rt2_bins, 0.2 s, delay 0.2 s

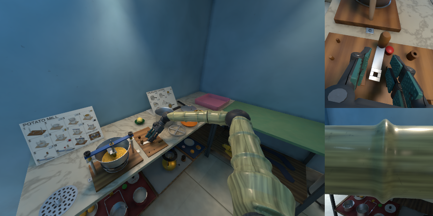R 781 -312 48, 3 71 -70, 100 -4 0, 42. Camera 129 -48 674, 77 -46 -45, -51 -86 0

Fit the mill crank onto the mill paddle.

0 129 128 128 128 128 128 251
